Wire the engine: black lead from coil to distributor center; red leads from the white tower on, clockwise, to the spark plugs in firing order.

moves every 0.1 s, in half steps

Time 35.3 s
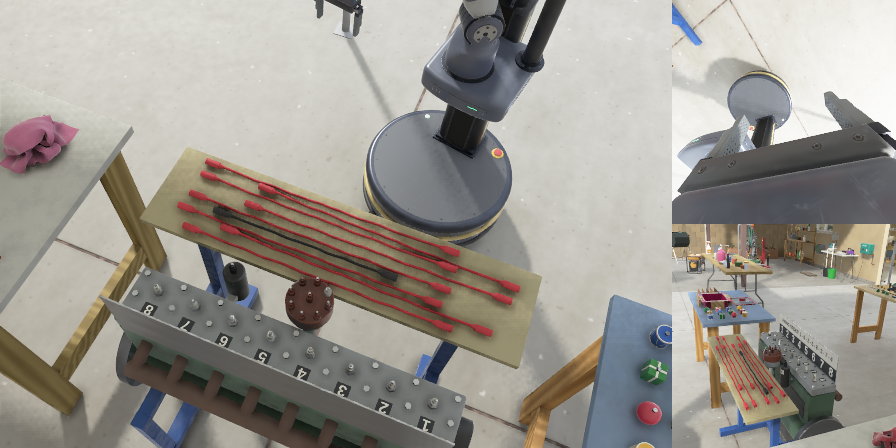C560 R513801581500600500417500556110e591710586

hold
B503499501
B509498503
B519495505
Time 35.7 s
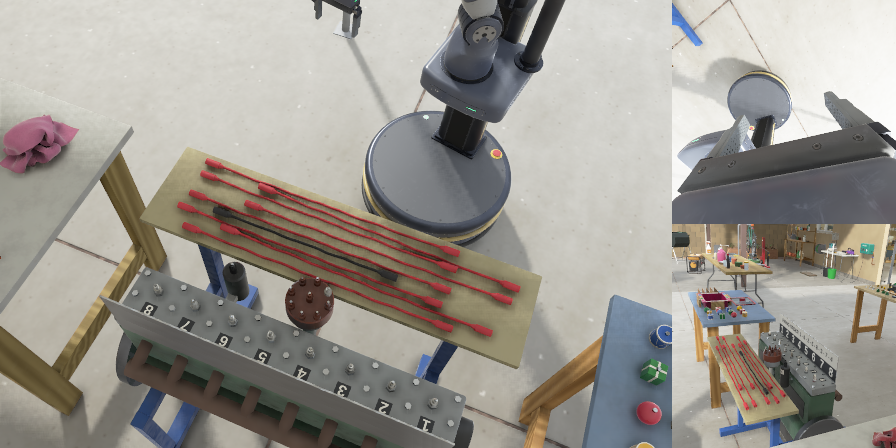C560 R512801580500600500417500556110e590710585

B528493508
B537491511
B544489513
R499500498 B551487515
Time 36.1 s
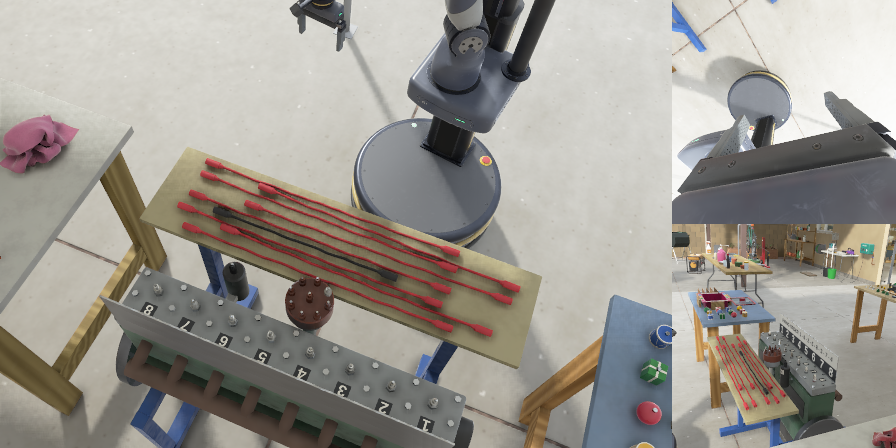C560 R500801564500600500415500553110e579710574

B557486517
B562485518
B565484519
B566484520
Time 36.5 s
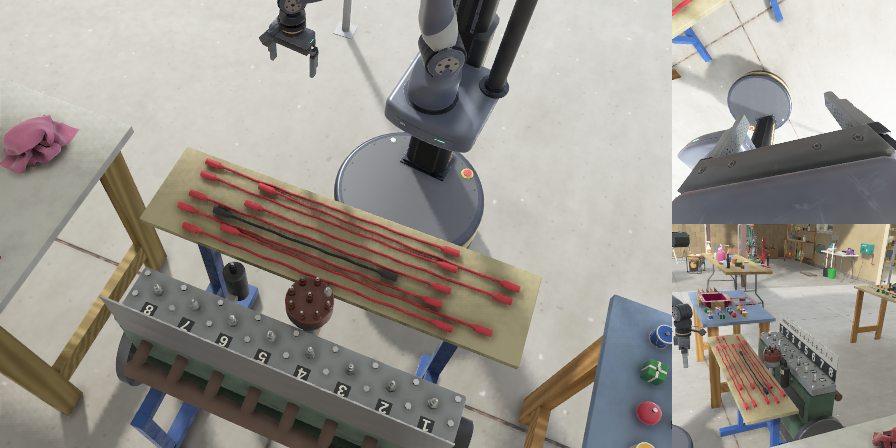C560 R481801538500600500412500548110e560710553

B567484520
B566484519
B564484519
B560485518
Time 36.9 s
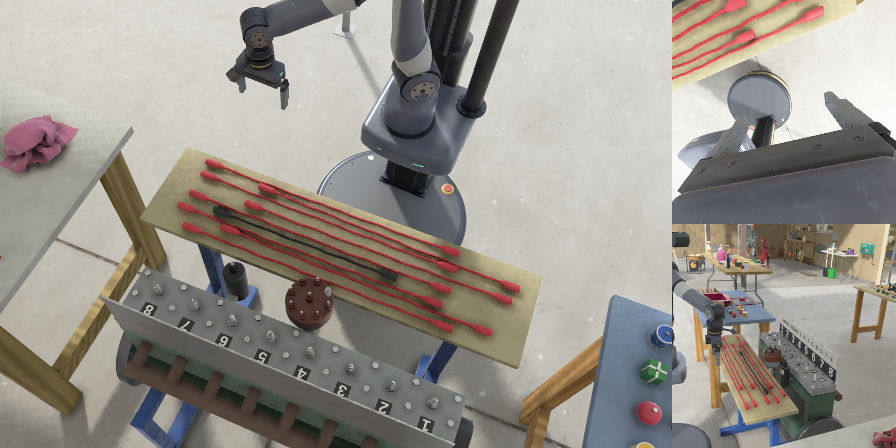C560 R465801513500600500410500543110e542710529

B556486516
B550488514
B543489513
B534491510
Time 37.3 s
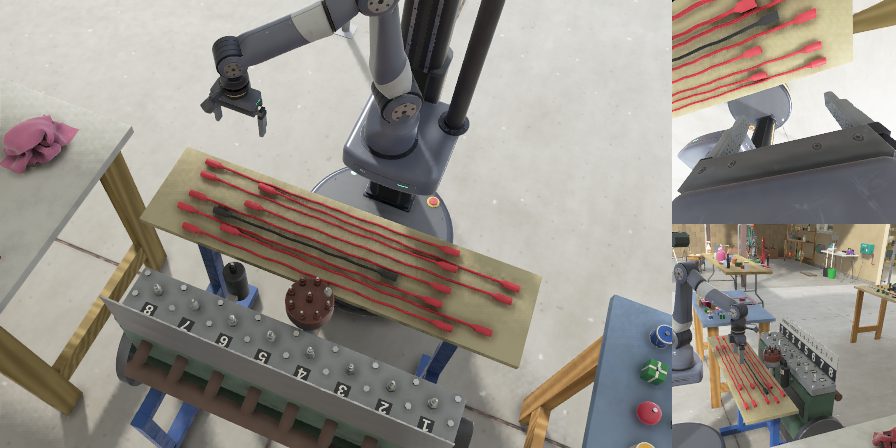C560 R452801488500600500408500539110e528710510

B525493508
B516496505
B507499502
hold
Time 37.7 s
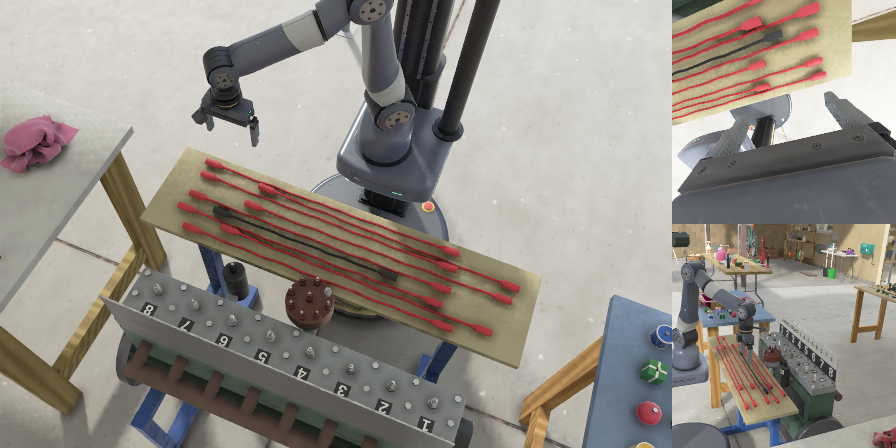C560 R449801482500600500407500538110e524710504

hold
hold
hold
R500502500
R500512500e500514500
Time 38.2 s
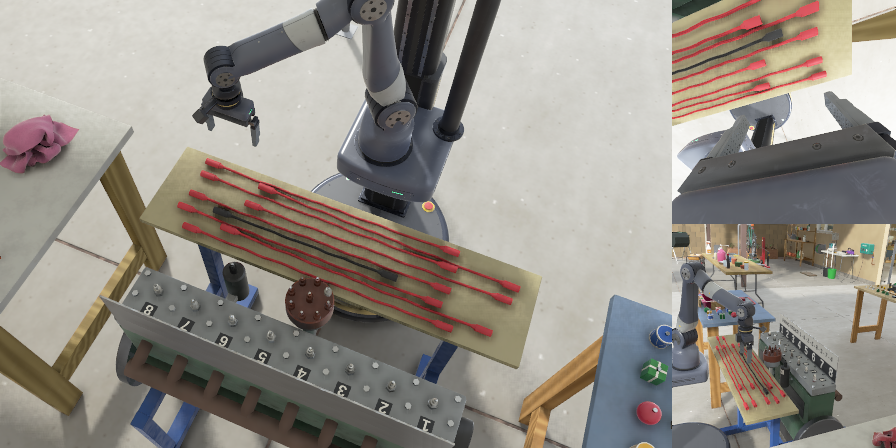C560 R449801483500600500407500538110e524710504

R500528500e500530500
R502542500e500540500
R502550502e498542498
R500550502e498542498
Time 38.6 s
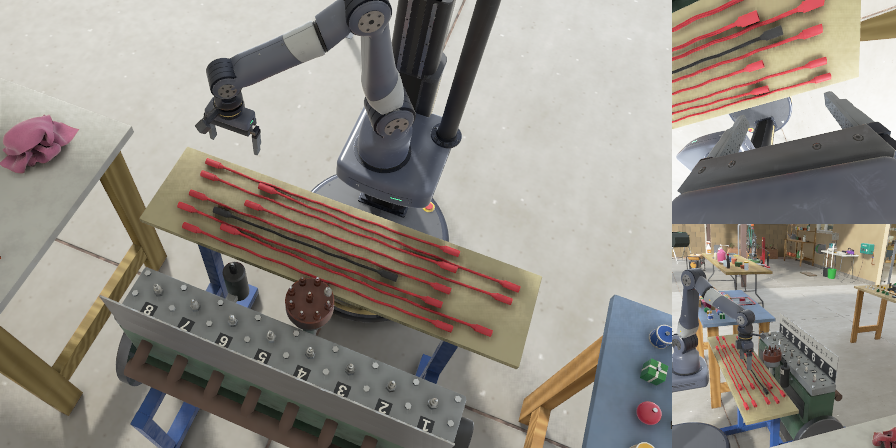C560 R449811483500600500407500538110e523718504

R500542500e498542500
R500540500e500542500
R500540500e500542500
R500538500e500542500
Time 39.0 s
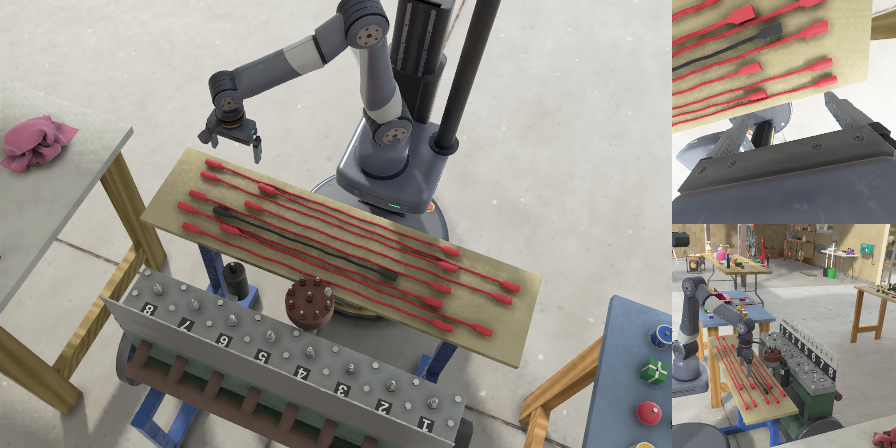C560 R449819483500600500407500538110e523727504

R500538500e502542500
R502532500e504540501
R502518500e504528501
hold
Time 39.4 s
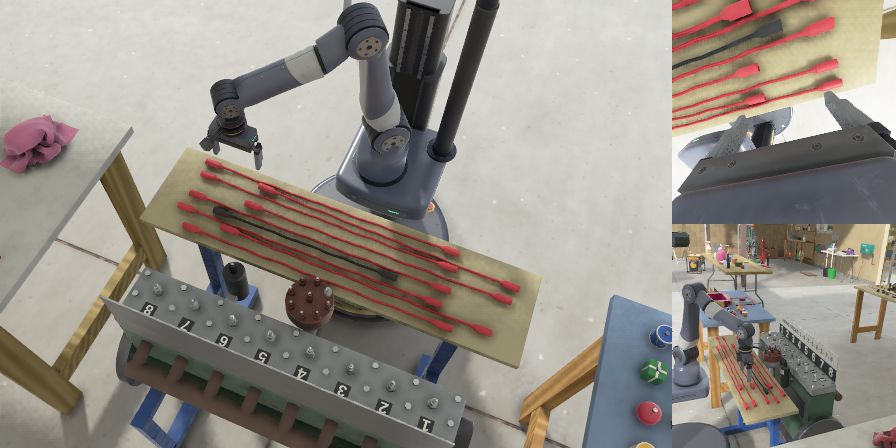C560 R449826483500600500407500538110e524735504

hold
hold
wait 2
E492505
E470519
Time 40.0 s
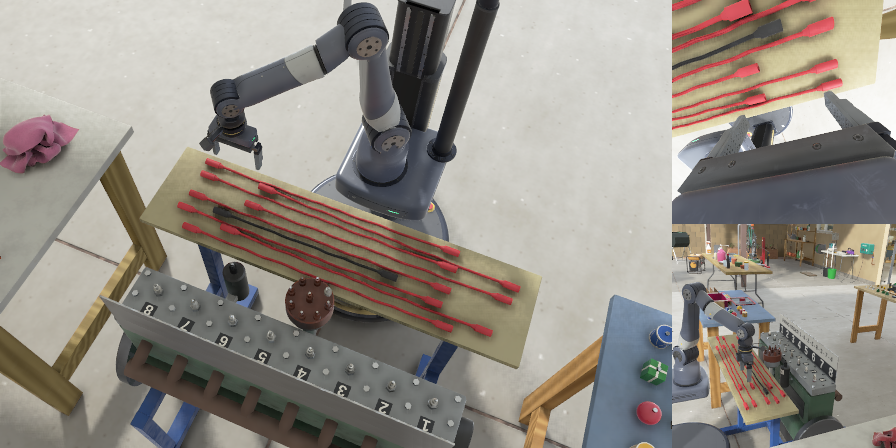C560 R449826483500600500407500538110e524735504

E445535
E432543
E442536
hold
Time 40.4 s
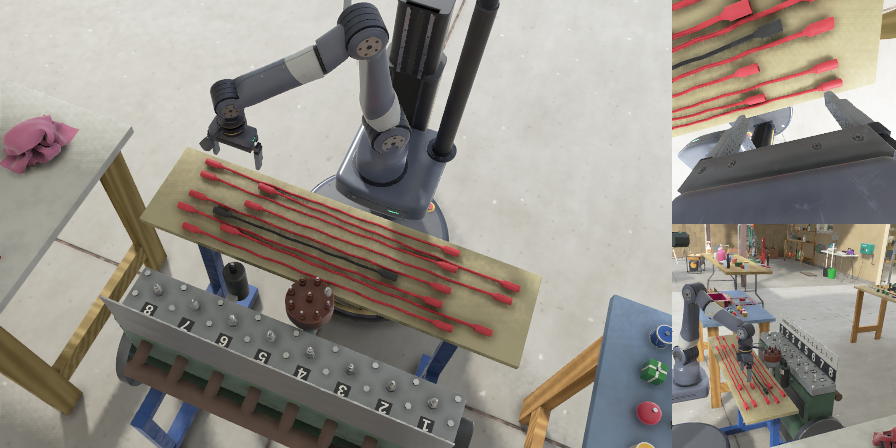C560 R449826483500600500407500538110e524735504

hold
hold
hold
hold
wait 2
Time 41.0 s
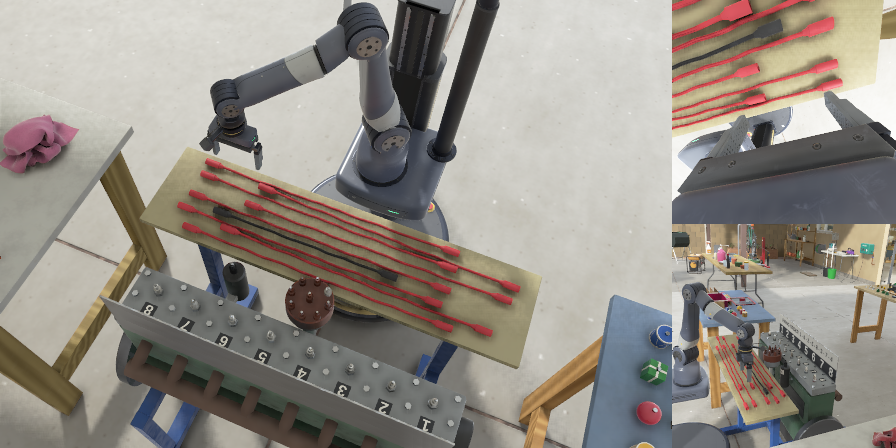C560 R449826483500600500407500538110e524735504

R510498494502504499460
R523496484505510497500
R541492471511520496500
R557488460515528494500
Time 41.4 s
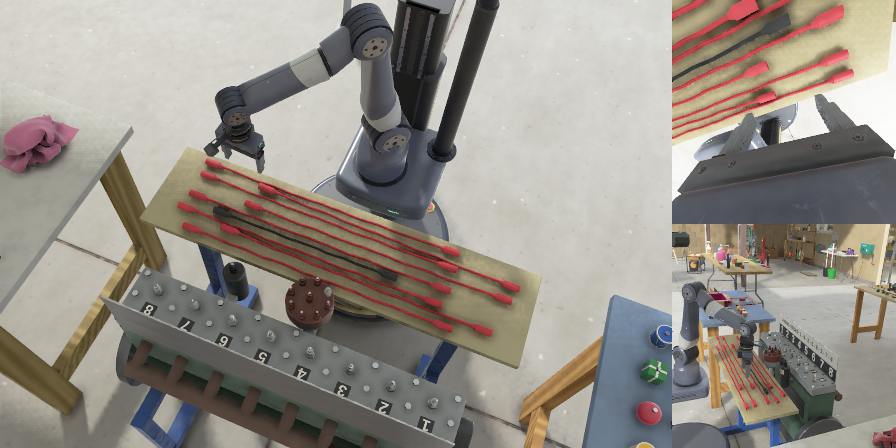C560 R454825479502600504411500545086e526734503

R568486454514532492500
R571486452515534489500
R572488449514534487485
R572488449514534487500
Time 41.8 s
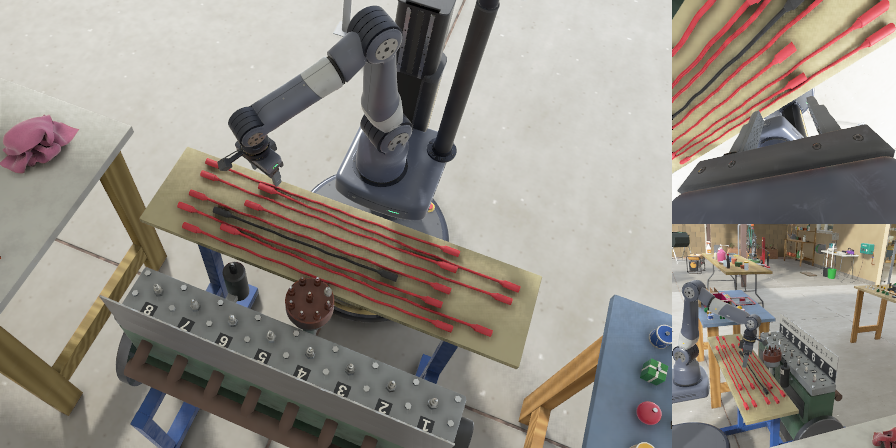C560 R471822467513598514426499568060e530734500

R572486449513534486500
R572486449512534484500
R570486450510534485500
R572486449509534483500
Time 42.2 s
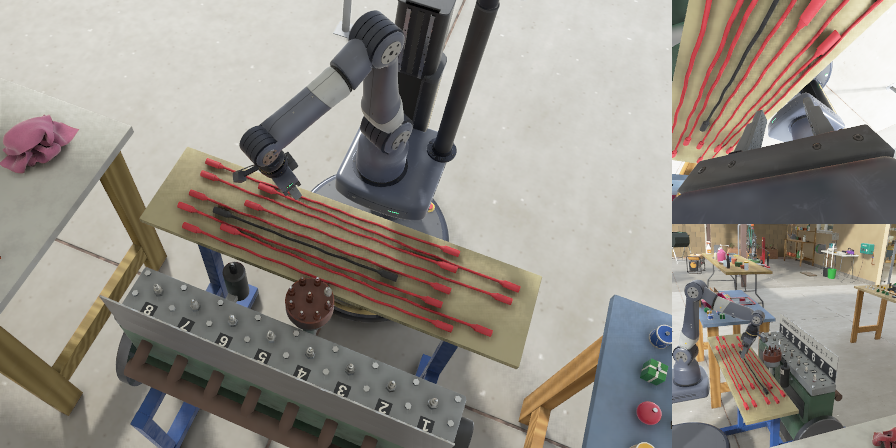C560 R487819456527595518446499584055e531734497

R572492449508534482500
R572500449508534482500
R572510449506536483500
R572520449505536481500
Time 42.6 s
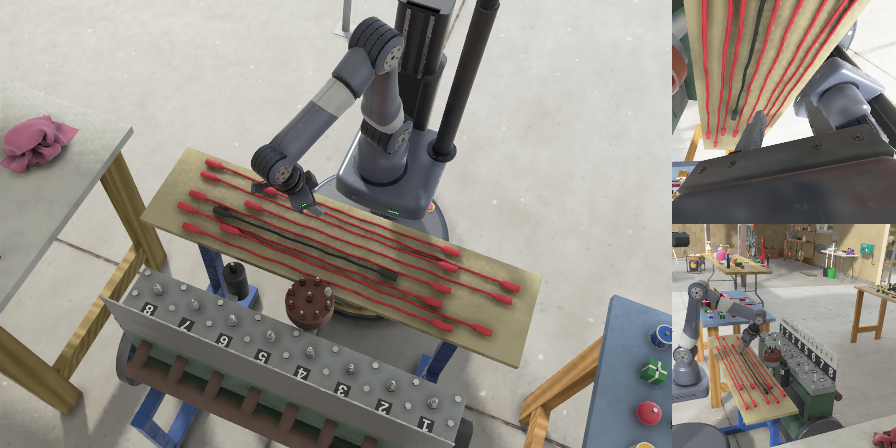C560 R502820445543589514469499595055e530735493

R570528450503534482500
R570534450503534482500
R572534449501534481500
R571532447500534479500
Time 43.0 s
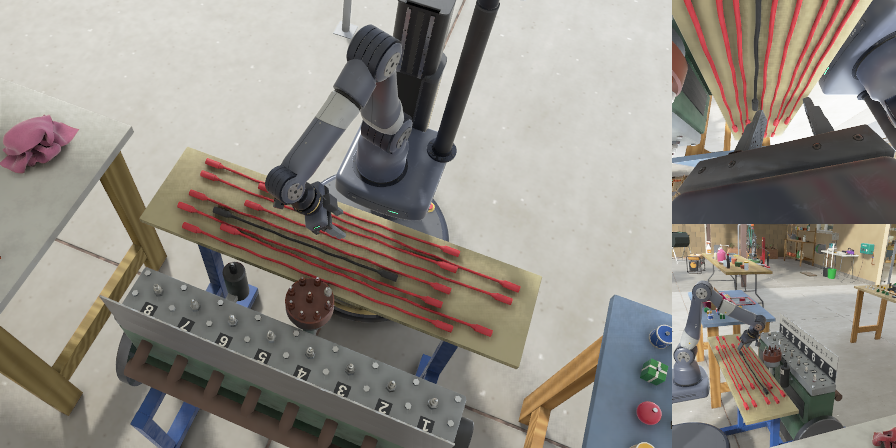C560 R518827434557582504494499600055e530736489

R569532448498536480500
R569534451497536483500
R570534450496536481500
R569534448496534481500
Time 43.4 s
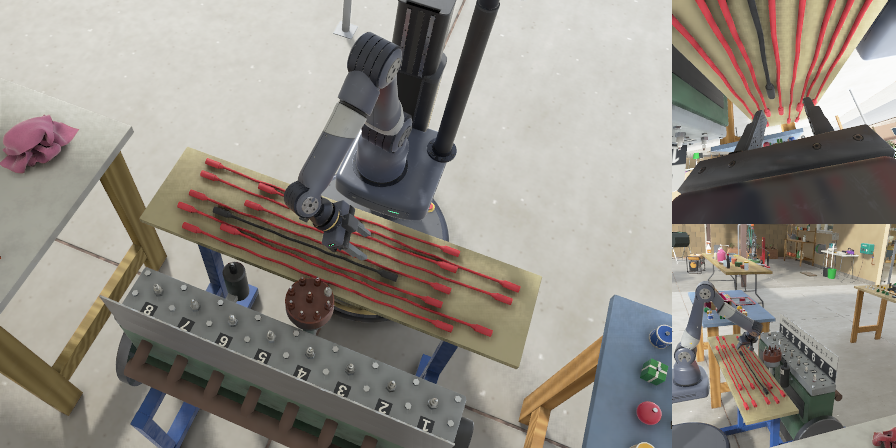C560 R534834423567573487519499598055e530737485

R564532451494532482500
R558528457494530485500
R542520469494524490500
R524514481495514496500
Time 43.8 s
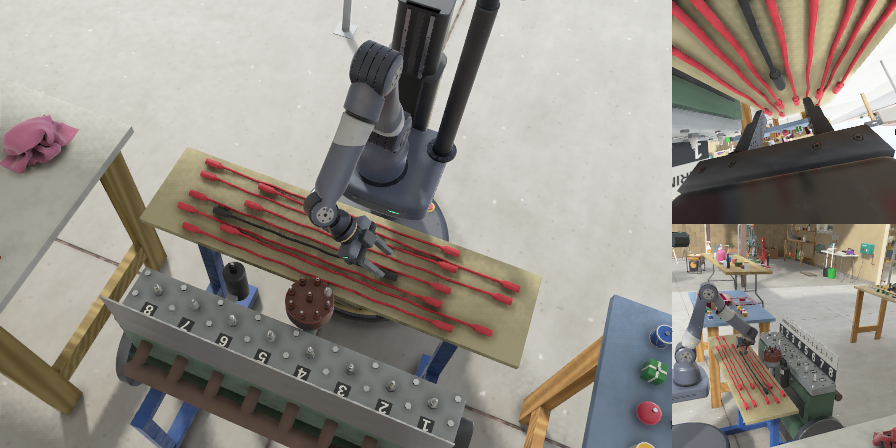C560 R544839415570566473536499593055e530738480

R509506492496506498500
hold
R498500501500502500500
hold
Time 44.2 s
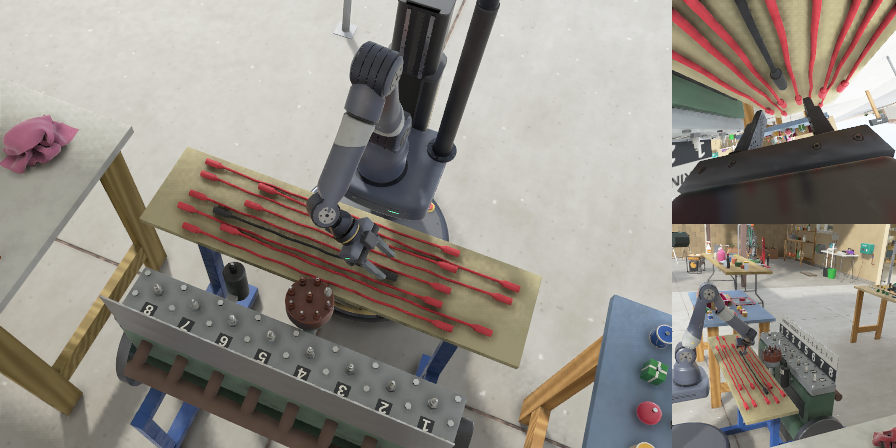C560 R546840414570565470539500592055e530738480

hold
R503512501499498498467
R505526501498496497500
R505536501
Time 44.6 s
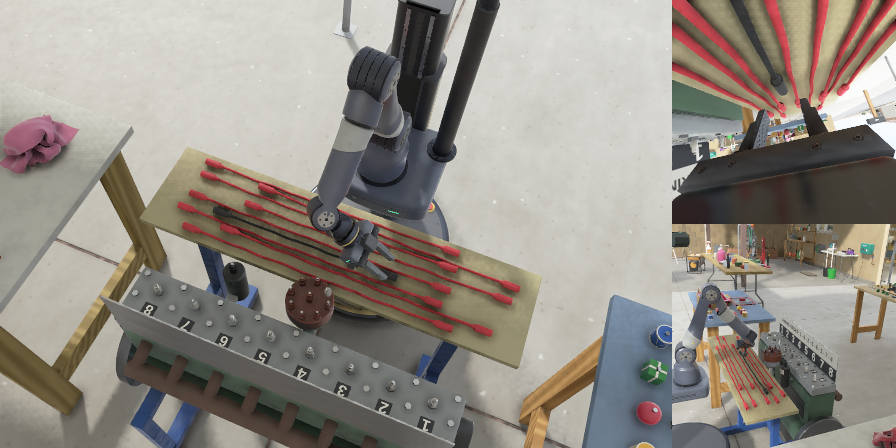C560 R546844414571564471538500593042e529740477

R504538502
R503532501
R501520502
R499510503
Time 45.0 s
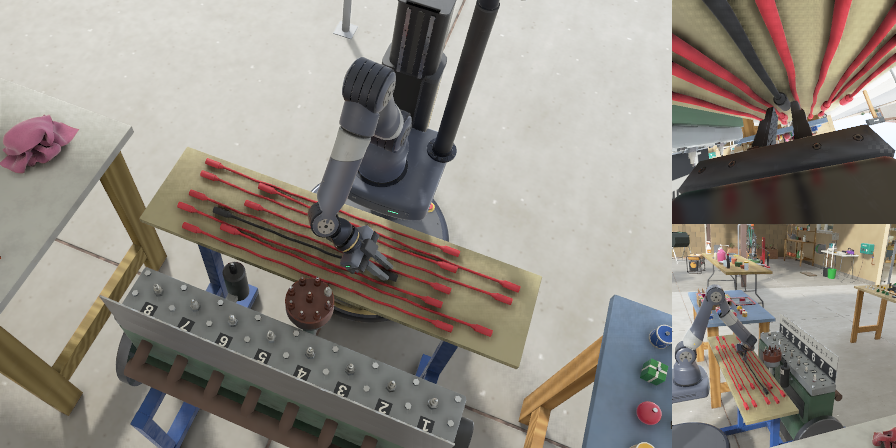C560 R547850414571564471538500593022e527742472

R498502501500500500496
R498500497
R498500497
R499502498
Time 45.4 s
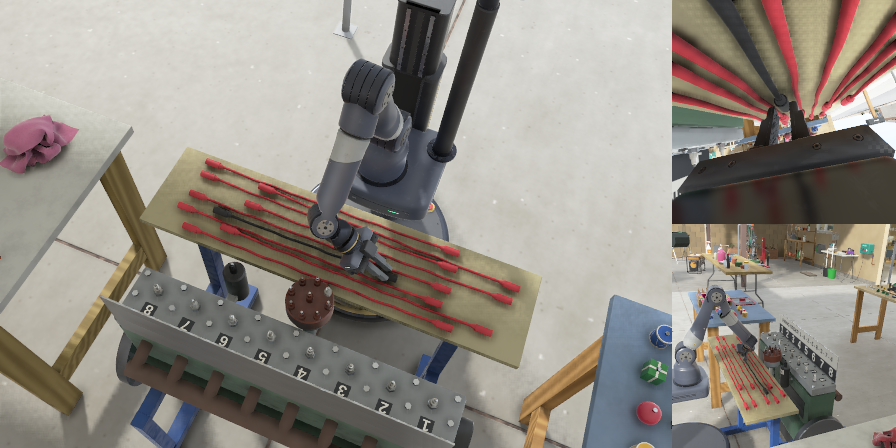C560 R547850413571564471538500593018e526743472

R500506500
R500510500
R499512498
R500506500
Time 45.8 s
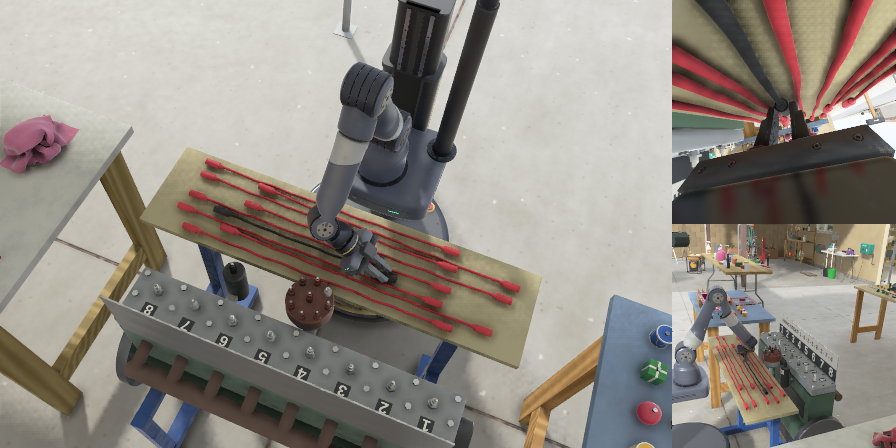C560 R546852413572563471538500593018e526744470

hold
R501504502500500500491
R501504502500500500491
R500504500501500502482
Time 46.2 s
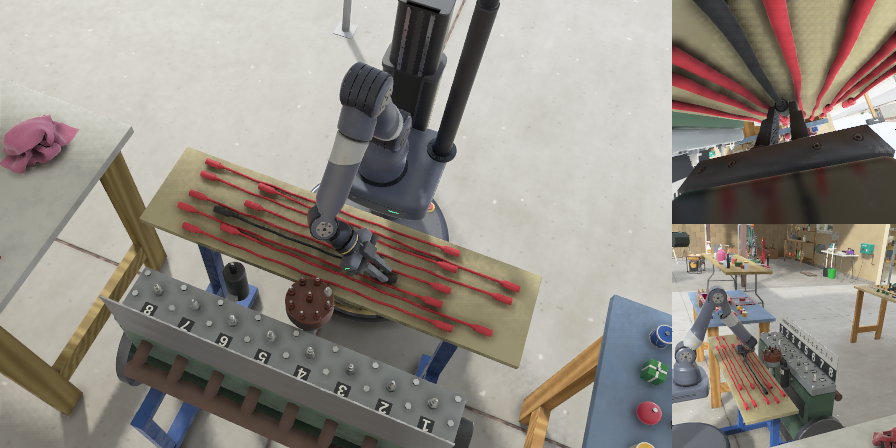C560 R546852413572563471538500593017e525744470

hold
hold
hold
R500486500
R498468501501502502500
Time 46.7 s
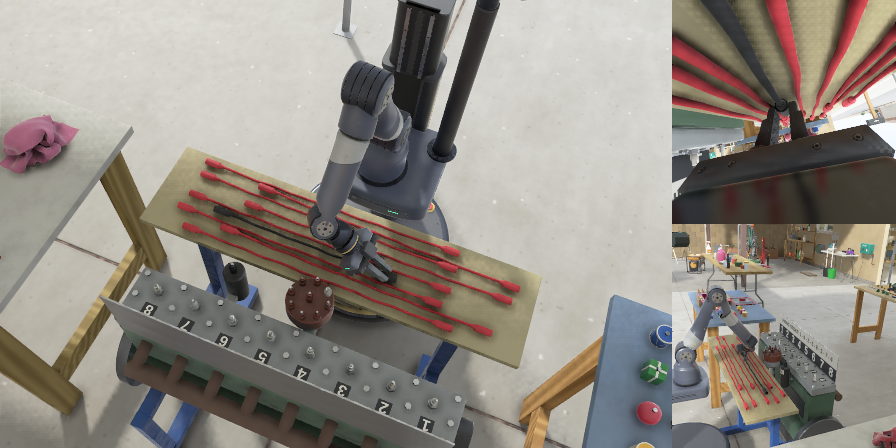C560 R546851413571564471538500593017e526743471

R489446497504502511500
R476438491508502521500
R469442486513502530500
R465454483515504533500
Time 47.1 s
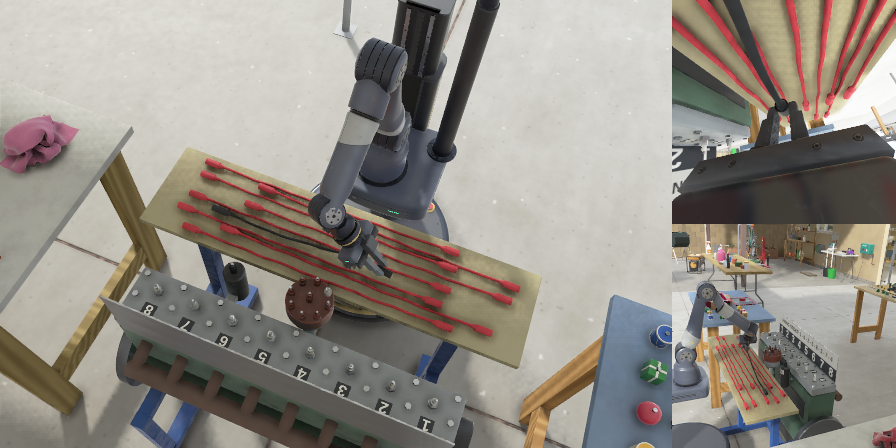C560 R542839411561575474539500592017e533737482

R463460484516504535500
R460462484516504535500
R462464483516504535500
R463464484516504535500
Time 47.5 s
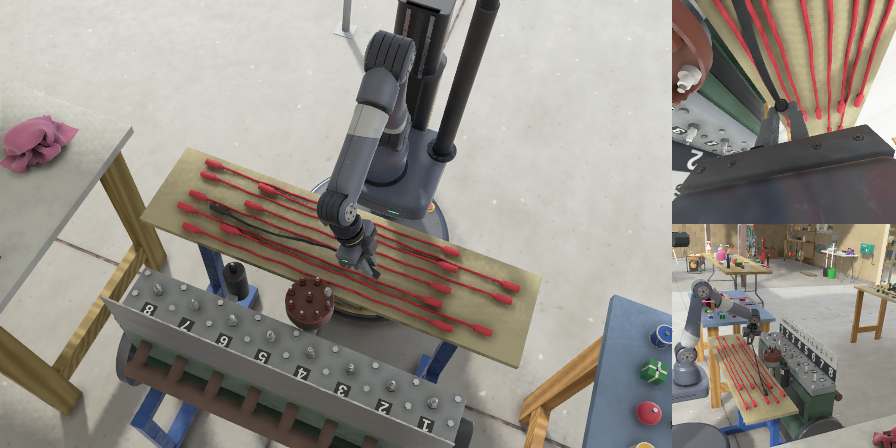C560 R533830407535592484542500591017e537736486

R463464484516504535500
R463466484516504535500
R460468484517504534500
R460468484518504536500
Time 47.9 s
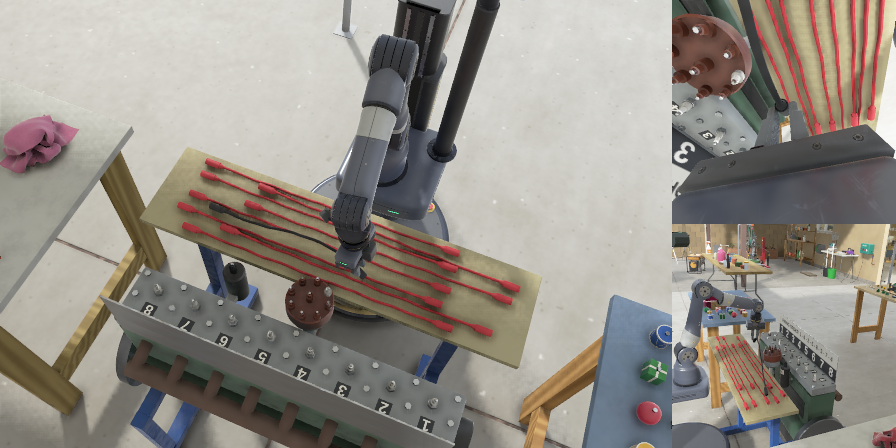C560 R525823403510599495545500589017e539736484

R460470484517504534500
R459472482517504534500
R455478482518504536500
R454484481518504536500
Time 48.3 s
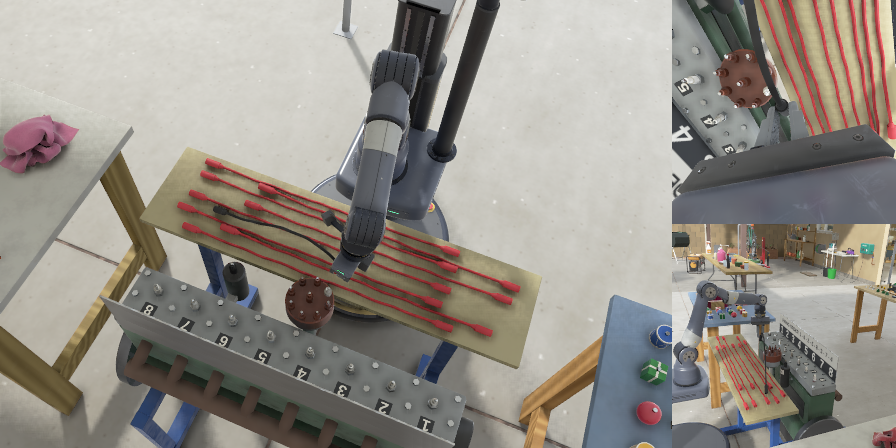C560 R516817399484598509548500588017e540739476

R452490482519504533500
R449496481519504533500
R448500479520504535500
R451504480520502535500
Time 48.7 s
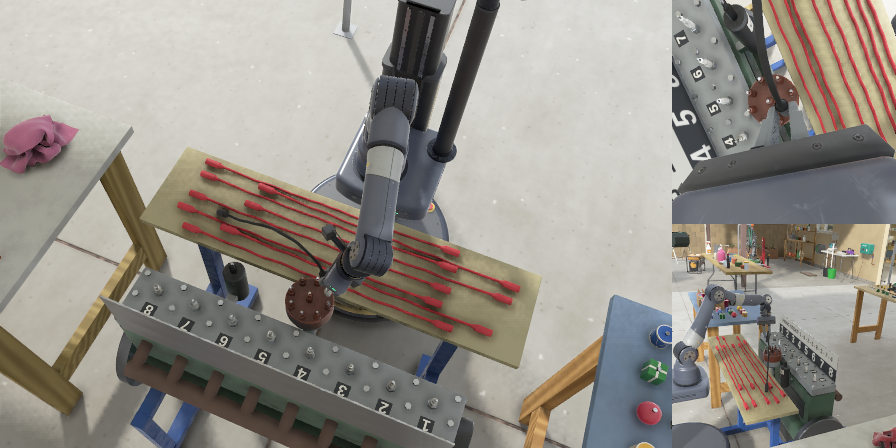C560 R505817394462589523551500586017e540745464

R454508481518502531500
R460508484516504528500
R471508489512502521500
R483506494508500514500
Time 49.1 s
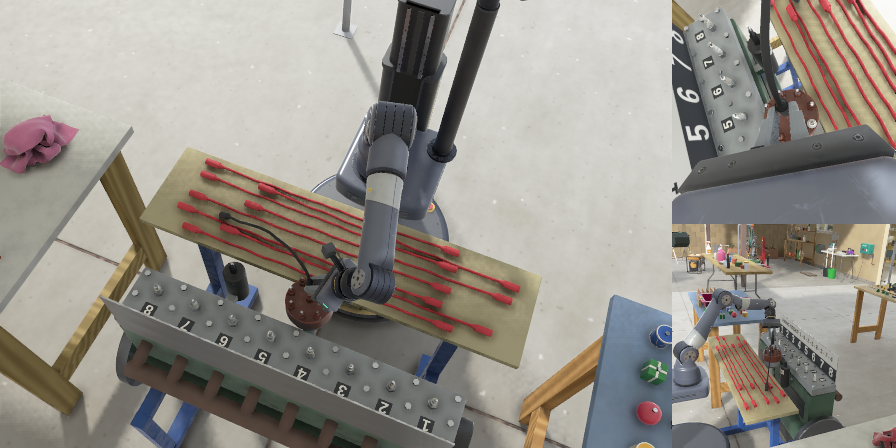C560 R498819391447578533553500585017e539752453

hold
R497500502
hold
R499498503
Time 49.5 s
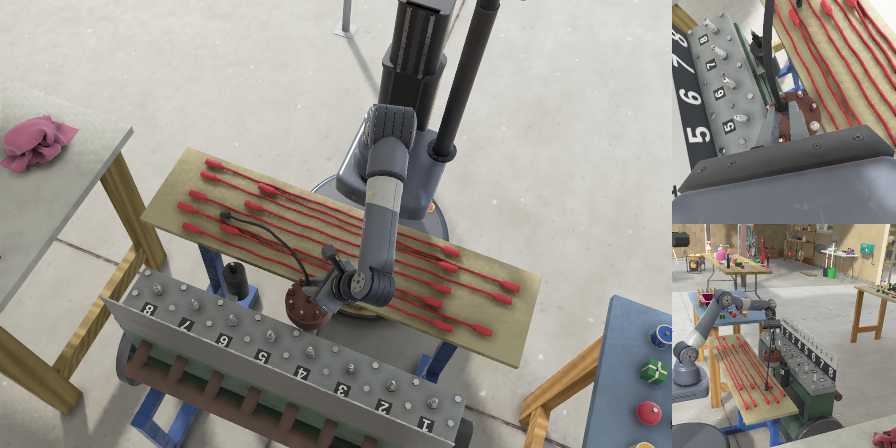C560 R497819391446577534553500585017e539753452

hold
hold
R499498503
R500496504
hold
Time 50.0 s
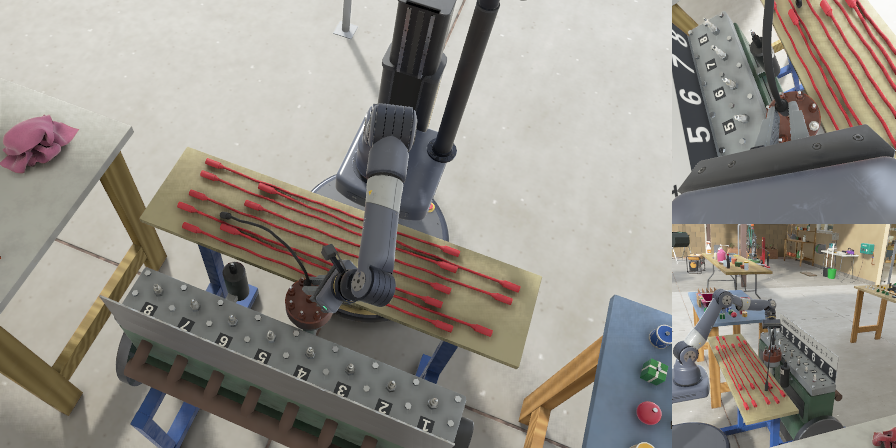C560 R497818391446577534553500585017e539753452

R499498503501500502500
hold
hold
R502502503
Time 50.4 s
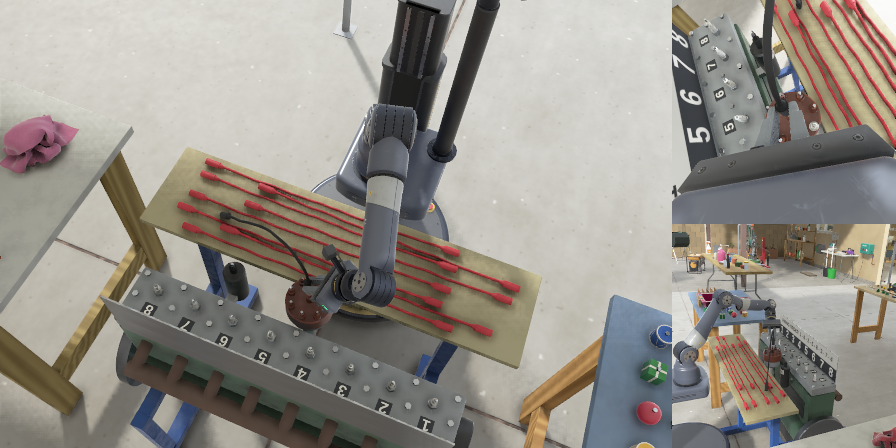C560 R497819391445577534553500585017e539753452

R504508502
R505512501
R505514501
R504516502
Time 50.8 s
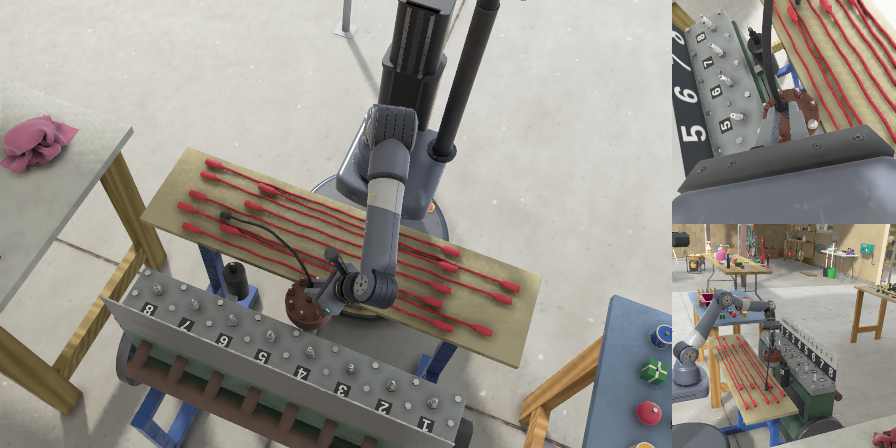C560 R498822391445576534553500585017e540753452

R502520503
R499522503
R499522503
R499524503
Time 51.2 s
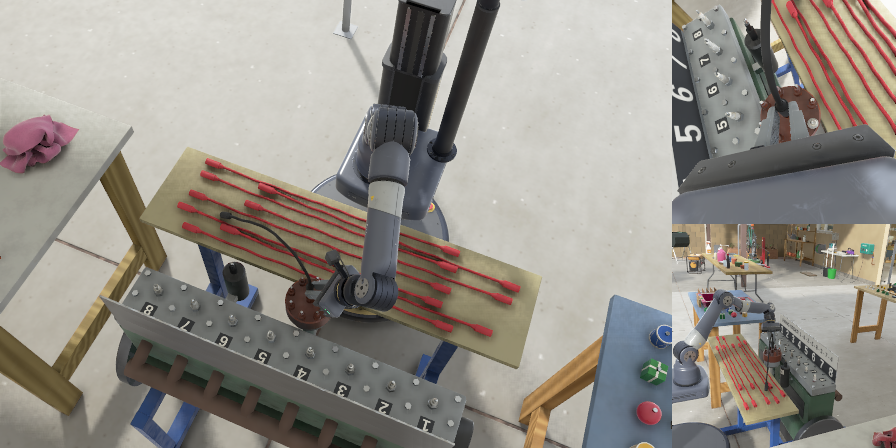C560 R499825391445576534553501585017e540754451

R499532503
R499530505
R499536505
R498534504
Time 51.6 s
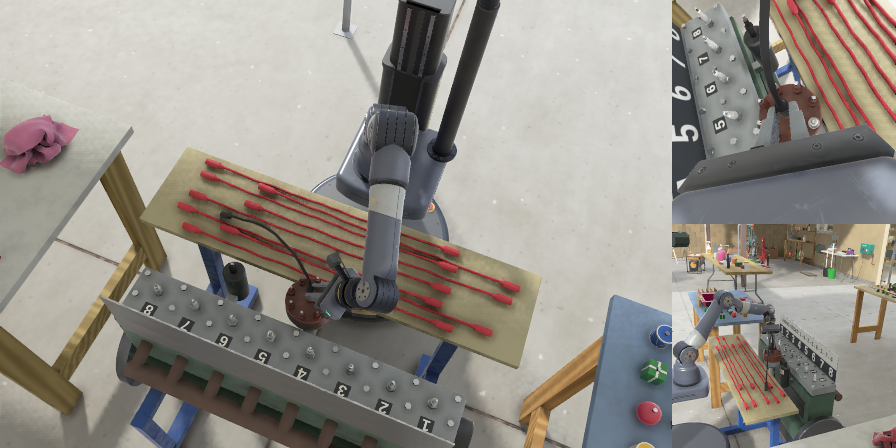C560 R499827391443575534553502585017e540755450

hold
R499530505
hold
hold
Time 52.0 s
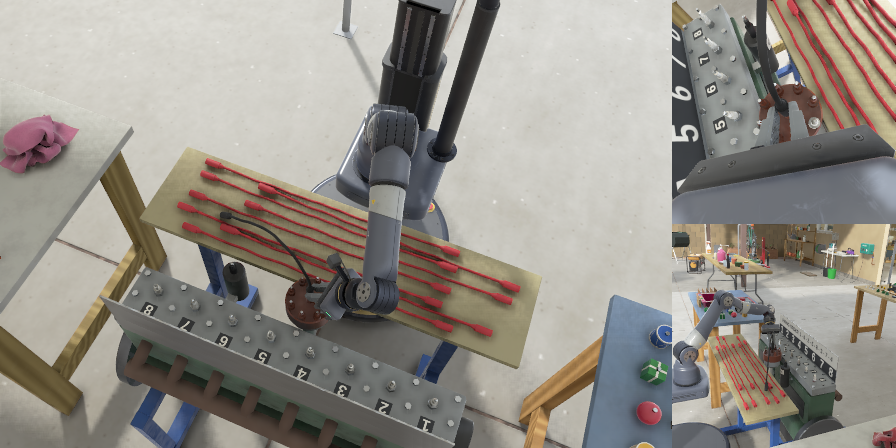C560 R498827391443575534553502585017e540755449

hold
R499514505
R499500505
R499494505
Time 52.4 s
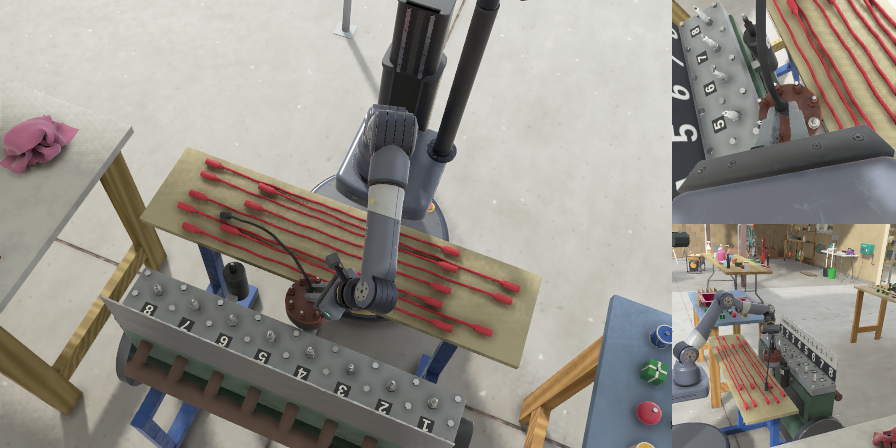C560 R498827391445576534552500585017e540755450

R499490505
hold
hold
hold
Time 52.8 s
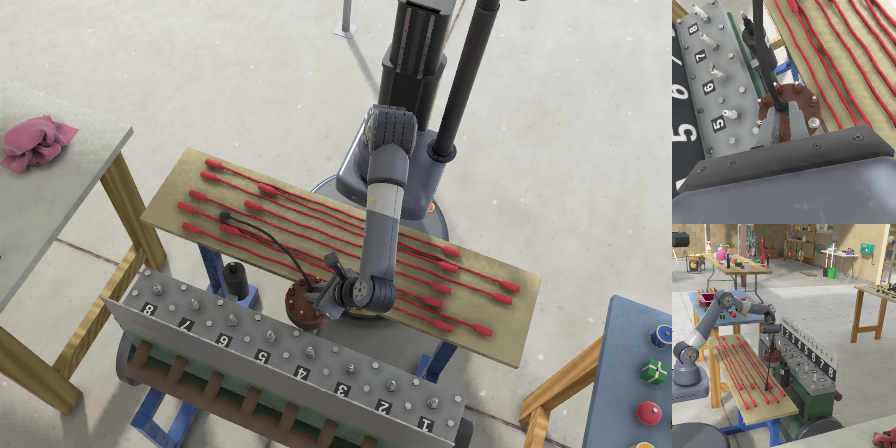C560 R498827391445577533552500585017e540754450

hold
R500490504501502502500
R500496504
R500510504
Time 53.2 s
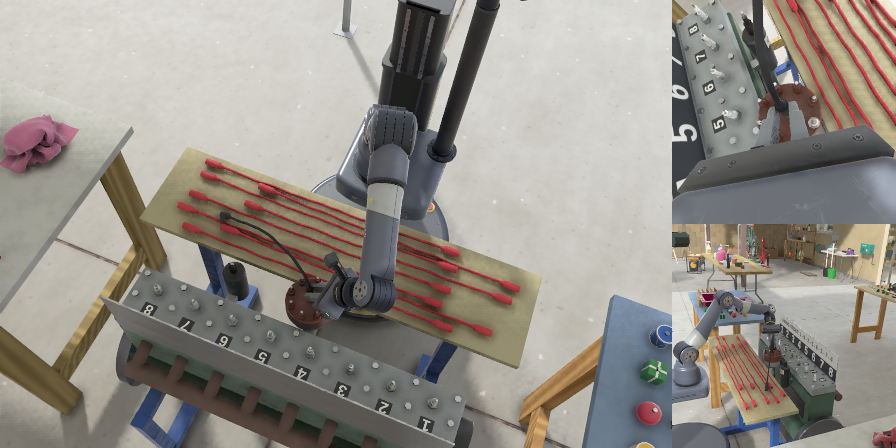C560 R498827391445577533553501585017e540754450

R500516504
hold
R499512505
R499504505
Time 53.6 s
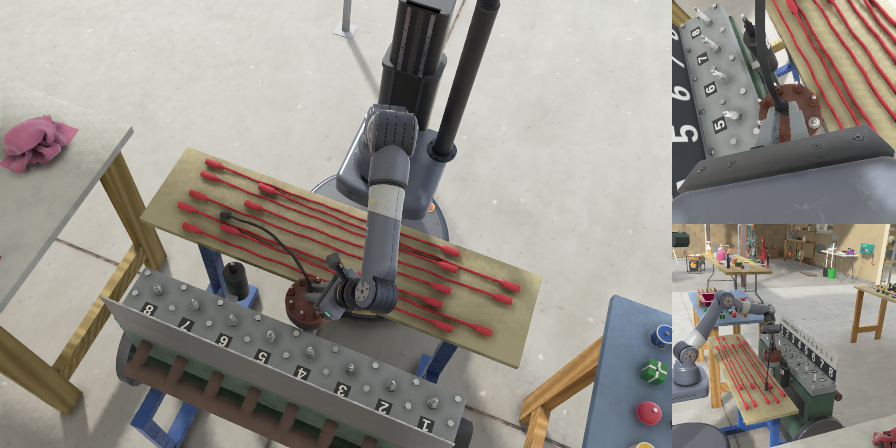C560 R498827391444576534553501585017e540755450

R499500505500500496510
R499498505
hold
hold
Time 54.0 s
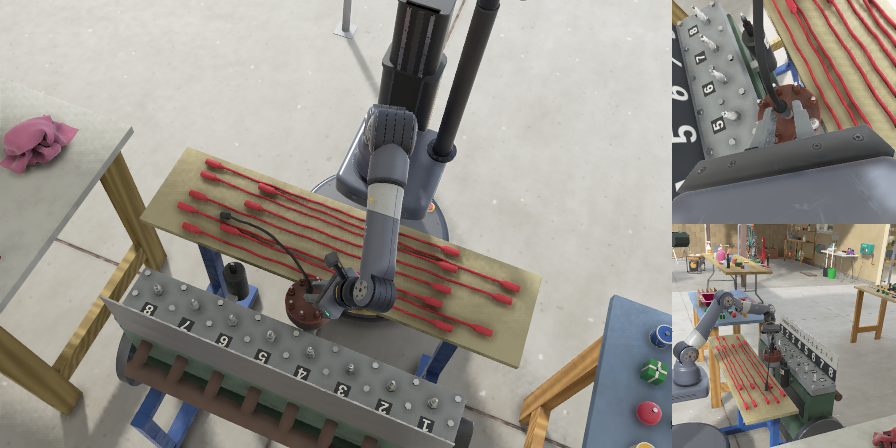C560 R498827391445576534553500585027e540755450

R504494500
R511484496
R518472494499500498500
R523458496497500495500
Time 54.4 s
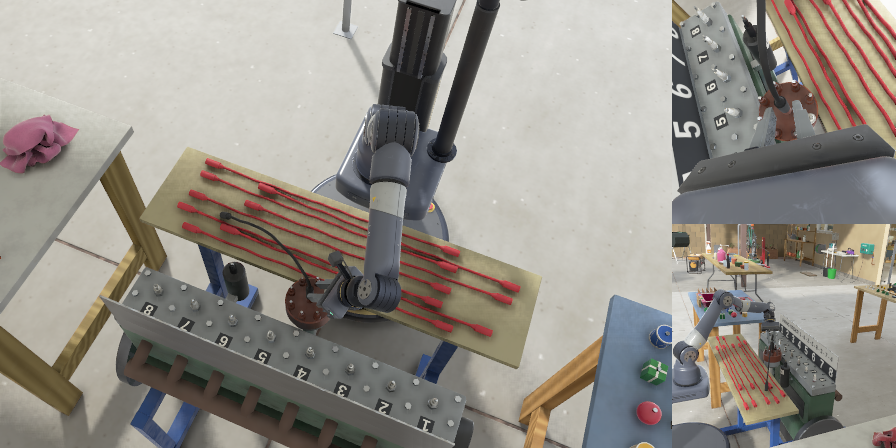C560 R501824390446577534553500585027e540754450

R525456506492498486500
R524466521486498476500
R523478531480498470500
R524486533479496468500
